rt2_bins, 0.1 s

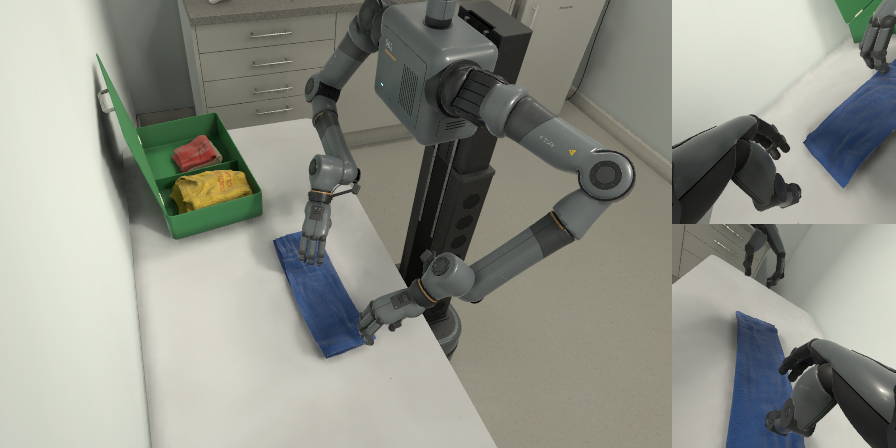R 372 122 87, 6 7 -100, 54 84 9, 54, tips 16 11 123, 27 82 125, 6 82 125, -16 82 121. L 336 417 124, 12 -2 -99, -98 13 -12, 46, tips 16 -16 123, 26 -78 125, 6 -78 124, -15 -78 121. Base. Camera 724 977 1106, -30 -65 -70, -93 38 5

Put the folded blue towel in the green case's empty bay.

0 130 133 127 127 128 139 106 128 128 128 128 128 128 128 128 128 128 129 128 129 130 129 128 130 127 132 128 128 128 128 128 128 128 128 128 128 128 128 128 128 128
